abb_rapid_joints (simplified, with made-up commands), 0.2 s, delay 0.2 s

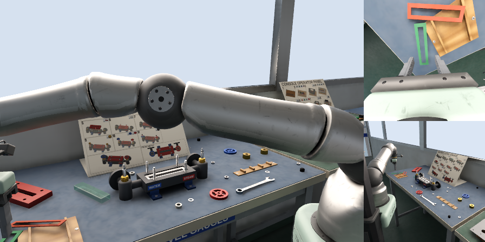R joints -1 71 15 32 -15 78 -91, 767 61 919, 0 -1 -100, -98 -18 0, 55. Torso joints 545. Camera 321 472 1262, 12 -96 -24, -99 -12 0
MoveAbsJ [-0.9,71.0,15.1,32.5,-15.0,77.6,-91.2], v10, fine, tool0;
g_MoveTo 55.0;
Set_torso [544.6];

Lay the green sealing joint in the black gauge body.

MoveAbsJ [-2.4,75.8,14.0,31.1,-16.1,73.9,-90.0], v150, fine, tool0;
g_MoveTo 50.0;
